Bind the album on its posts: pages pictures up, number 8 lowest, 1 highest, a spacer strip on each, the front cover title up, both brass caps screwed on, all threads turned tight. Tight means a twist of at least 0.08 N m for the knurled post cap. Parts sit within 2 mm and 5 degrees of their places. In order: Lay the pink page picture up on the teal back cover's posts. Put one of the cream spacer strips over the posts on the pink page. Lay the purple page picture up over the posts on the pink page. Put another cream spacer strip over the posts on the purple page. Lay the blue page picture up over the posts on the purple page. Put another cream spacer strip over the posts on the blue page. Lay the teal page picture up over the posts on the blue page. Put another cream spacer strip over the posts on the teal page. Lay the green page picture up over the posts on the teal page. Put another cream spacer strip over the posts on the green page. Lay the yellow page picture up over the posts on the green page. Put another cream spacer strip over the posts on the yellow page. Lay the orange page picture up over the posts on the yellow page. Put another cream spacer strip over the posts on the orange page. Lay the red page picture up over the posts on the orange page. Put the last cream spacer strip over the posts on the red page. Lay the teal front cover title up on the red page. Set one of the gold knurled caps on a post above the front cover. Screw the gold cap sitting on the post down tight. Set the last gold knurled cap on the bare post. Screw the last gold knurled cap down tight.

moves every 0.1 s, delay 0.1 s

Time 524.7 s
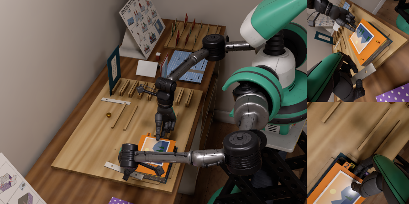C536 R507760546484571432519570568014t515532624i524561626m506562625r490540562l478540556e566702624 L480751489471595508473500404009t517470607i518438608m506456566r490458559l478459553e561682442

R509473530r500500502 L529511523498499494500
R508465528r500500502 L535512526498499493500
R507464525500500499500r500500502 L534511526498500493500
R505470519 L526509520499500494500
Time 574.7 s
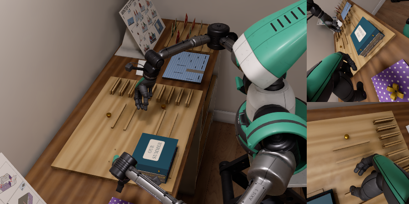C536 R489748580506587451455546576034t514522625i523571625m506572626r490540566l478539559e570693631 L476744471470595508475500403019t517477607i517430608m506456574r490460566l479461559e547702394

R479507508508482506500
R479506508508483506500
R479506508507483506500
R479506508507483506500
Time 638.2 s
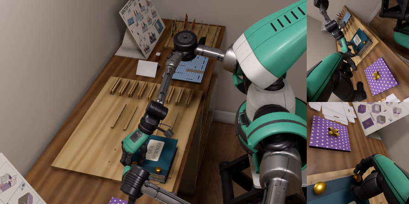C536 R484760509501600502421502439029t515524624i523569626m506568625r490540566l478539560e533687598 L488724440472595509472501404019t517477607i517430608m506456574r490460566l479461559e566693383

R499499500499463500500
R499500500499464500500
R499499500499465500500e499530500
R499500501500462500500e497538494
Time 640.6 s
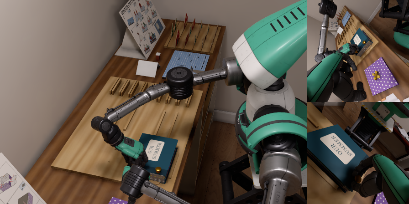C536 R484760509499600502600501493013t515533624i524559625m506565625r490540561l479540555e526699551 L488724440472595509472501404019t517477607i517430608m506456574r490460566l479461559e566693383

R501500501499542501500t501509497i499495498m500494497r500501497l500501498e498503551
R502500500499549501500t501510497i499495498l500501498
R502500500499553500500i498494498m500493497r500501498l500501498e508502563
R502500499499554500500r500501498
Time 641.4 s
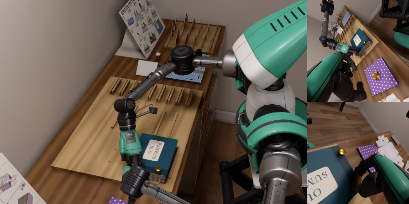C536 R485760509499600503514503401013t515533624i523559625m506564625r490542556l478542551e531700592 L488724440472596509472501404019t517477607i517430608m506456574r490460566l479461559e566693383

R502499498499544501500e509476519
R502499498499540501500
R502500498500539500500e503492505
R502500499500540500500e501508501
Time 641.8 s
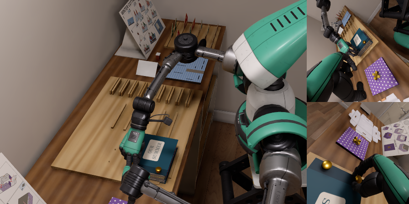C536 R485760508499600502454502411013t514533624i523558625m506564625r489543556l478542551e534691601 L488724440472596509472501404019t517477607i517430608m506456574r490460566l479461559e566693383

R500500499500542501500
R499499499501546502500t504511497
R499499499501551501500
R499499498501553501500e485510468 L501499500
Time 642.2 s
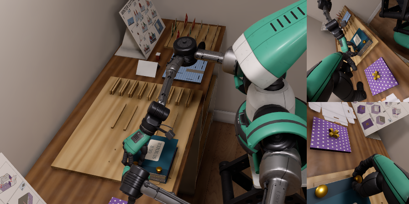C536 R485760508500600502411501454013t514534624i523558625m506565625r489543556l478542551e534694599 L488724440472596509472501404019t517477607i517430608m506456574r490460566l479461559e566693383

R498499498501554502500
R498498499501554502500e484508455
R498498499501553501500t502509498i500496499m500493498
R498498499501546501500t500503499i500498499m500498499
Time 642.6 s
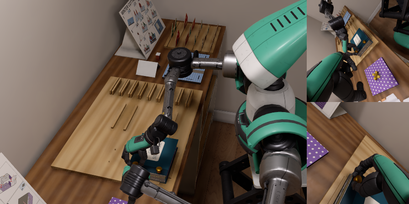C536 R485760507499600501404499528013t515534624i523559625m506565625r489543556l478542551e528698585 L488724440472596509472501404019t517477607i517430608m506456574r490460566l479461559e566693383

R499498500502537500500t499500500i500501500m500501500e495508465
R500498501502522500500t500499500i499502500m500501500
Rt501499500i499502500m500502500
Rt501498500i500502500m500502500
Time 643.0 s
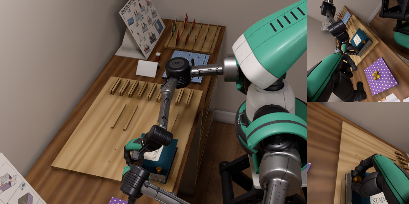C536 R484760507499600502425498566017t514532624i523560625m506566626r489543556l478542551e525702572 L488724440472596509472501404019t517477607i517430608m506456574r490460566l479461559e566693383

Rt500495500i500506500m500505500r500499501l500500501
R500500500500500500500t500494500i500509500m500503500r500498504l501498503
Ri500507500m500501500l501497504
Ri500503500m500498500r500499506l500499504
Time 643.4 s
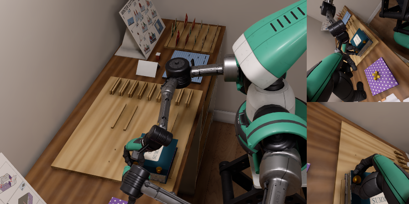C536 R484760507499600502425498566028t515526624i523568625m507571626r490541558l478541553e525702571 L488724440472596509472501404019t517477607i517430608m506456574r490460566l479461559e566693383

R501500500500495500500l500500503
R501500501500483500500i500499500r500500502l500500503
R501500502500469499500r500500502
R501500502500457499500r500499503e507487538
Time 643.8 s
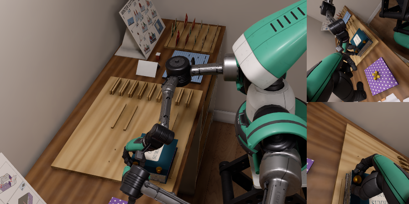C536 R484760507499600502415498553028t515525624i523569625m506569626r490541563l478540557e526701574 L488724440472596509472501404019t517477607i517430608m506456574r490460566l479461559e566693383

R501500502500450499500r500500502l501500501
R501500502500448499500r500500502l501500501
R502501502500447499500e516491542
R501500501499447499500
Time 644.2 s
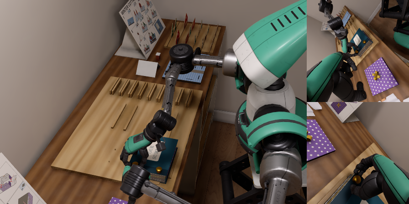C536 R485760508500600503401500486028t515525624i523569625m507569626r490540566l478540559e530697590 L488724440472596509472501404019t517477607i517430608m506456574r490460566l479461559e566693383

R500500501499449499500l500499501
R500500501499454499500e508486515
R500500501499458499500
R499499501499460499500m500501500
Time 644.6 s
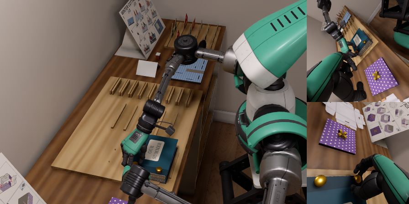C536 R485760508499600503433502426028t515525624i523569625m506568625r490540566l478539560e534693600 L488723440472595509472501404019t517477607i517430608m506456574r490460566l479461559e566693383

R499500501499461499500
R498499500499460500500e497524492
R499500500500455500500e494533483
R499500501500450499500
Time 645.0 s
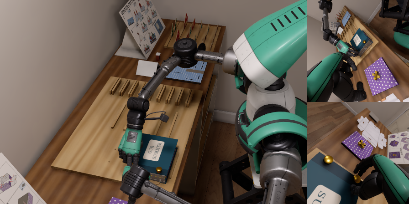C536 R484760508499600502484502401028t515525624i523569625m506569625r490540566l478539560e534696599 L488724440472596509472501404019t517477607i517430608m506456574r490460566l479461559e566693383

R499500501500447499500
R499499500500446499500
R500500500501447500500
R499499500501447500500t500503500i500497500m500497500e486493441
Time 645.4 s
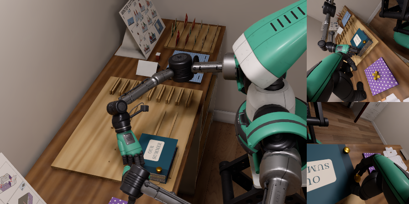C536 R484760509500600502555501417028t515525624i523569625m506569625r490540566l478539560e529704585 L488724440472596509472501404019t517477607i517430608m506456574r490460566l479461559e566693383

R499499500501447500500t500505500i500495500m500495500
R499499500501449500500m500495500
R499499501502456500500t500504500i500495500m500495500
R499498501502466500500t500504500i500495500m500495500
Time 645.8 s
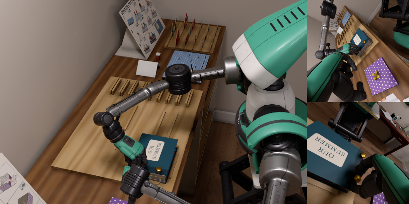C536 R484760508500600500597500474019t515530624i523564625m506564625r490540566l478539560e525702561 L488724440472596509472501404019t517477607i517430608m506456574r490460566l479461559e566693383

R499499501502481501500i500499500m500500499
R499499501501493501500t500502499i500498499m500498499
Rt500507498i499496498m500496498r500500498l501501498
Rt501511497i499493498m500493498r500500497
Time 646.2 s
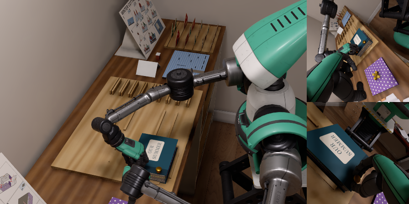C536 R484760508500600501600500498017t515531624i524563625m506563625r490540566l478539560e526701550 L488724440472595509472501404019t517477607i517430608m506456574r490460566l479461559e566693383

Rt501512496l501501497
Rm499493497r500500497
Rr500500497l501500498
R500499501t500511497r500500497l500500498
Rr500500497l500500498
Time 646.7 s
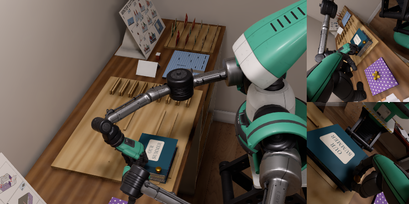C536 R484760509499600502600501497014t516532624i524562625m506562625r490540562l479540556e526701550 L488724440472596509472501404019t517477607i517430608m506456574r490460566l479461559e566693383

hold
Ri499494498m500494498r500501497l500501498
hold
R500499500500508500500
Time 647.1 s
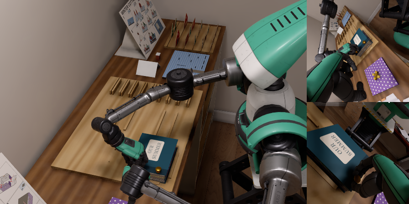C536 R484760509499600502600501497014t515532624i524561625m506562625r490541558l478541553e526701550 L488724440472596509472501404019t517477607i517430608m506456574r490460566l479461559e566693383

R501499500500520500500r500501498l500501498e497500522
R501499500500533501500
R501500501500544501500
R501500501499551501500r500502499e504507562
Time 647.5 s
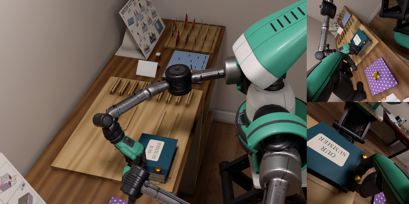C536 R484760509499600503594502465014t514532624i524561625m506562625r490542556l478542551e525701559 L488724440472596509472501404019t517477607i517430608m506456574r490460566l479461559e566693383

R502499500499553501500
R502499500499554501500
R502500499498553501500e517500555
R502499499498552501500
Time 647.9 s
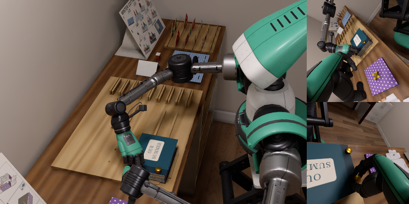C536 R484760509499600503544503410014t514532624i524561625m506562625r490543556l478542551e528704583 L488724440472596509472501404019t517477607i517430608m506456574r490460566l479461559e566693383

R502499499499551501500
R502500499499549501500e512483529
R502499499499546501500t503512496m500493497
R502499498499543501500e506489512
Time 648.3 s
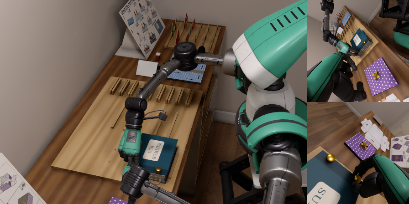C536 R484760509500600503475503403014t513532624i524561625m506562626r490543556l478542551e534700599 L488724440472596509472501404019t517477607i517430608m506456574r490460566l479461559e566693383

R502499498499542501500
R501499499500542501500
R501499498500545501500
R500499498500549502500
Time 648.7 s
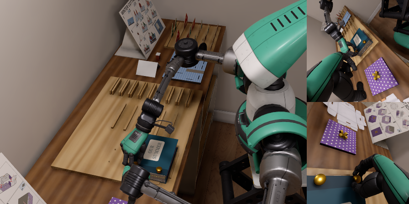C536 R485760508500600502424502435014t514532624i524561625m506563625r490543556l478542551e535697602 L488724440472596509472501404019t517477607i517430608m506456574r490460566l479461559e566693383

R500498498500552502500e486508472
R500498498501553502500
R499498498501553501500
R499498498501553501500e486510453
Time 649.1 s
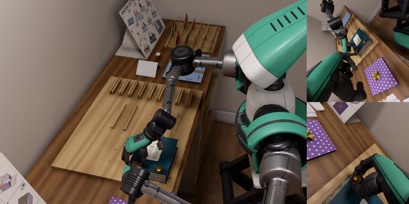C536 R485760508500600502400500502014t514532624i524561625m506562625r490543556l478542551e531700592 L488724440472596509472501404019t517477607i517430608m506456574r490460566l479461559e566693383

R499497499501549502500t502506499i499497500m500496499
R499497499501541502500t500501500i500501500m500500501
R499498499501528501500t500499500m500501500
R500498499501513500500t500499499i500502499m500502499
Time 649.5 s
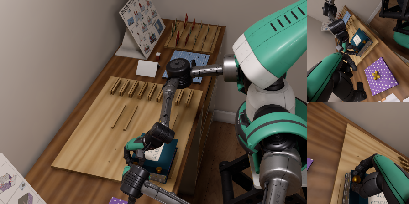C536 R484760507499600501421499561017t514531624i524562625m506564627r490543556l478542551e527705575 L488724440472596509472501404019t517477607i517430608m506456574r490460566l479461559e566693383

Rt500498500i500502500m500502499
Rt500498500i500503500m500502499
R500500500500500500500t501496501i500505501m500504500r500498504l500499503
Rt501496500
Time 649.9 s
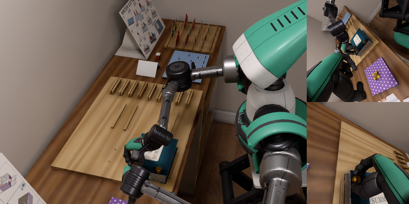C536 R484759507499600502425498566022t514529624i524565625m506566625r490543556l478542551e526706572 L488724440472596509472501404019t517477607i517430608m506456574r490460566l479461559e566693383

Rt501497500i500503500r500498507l501498506
R501500500500493500500r500500504l501499503
R501500501500481500500r500500504l500500503e501492517
R501500501500468499500l500500502
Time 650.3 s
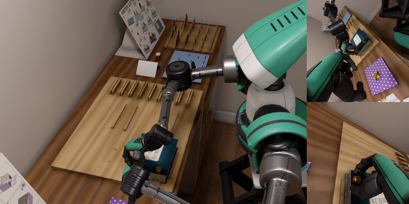C536 R484760507499600502421498561028t515525624i524568625m506569626r490541563l478540556e526706573 L488724440472596509472501404019t517477607i517430608m506456574r490460566l479461559e566693383

R501500501500457499500r500500502
R502501501500450499500e511488544
R502500501500447499500r500499501l501500501
R501499501500447499500
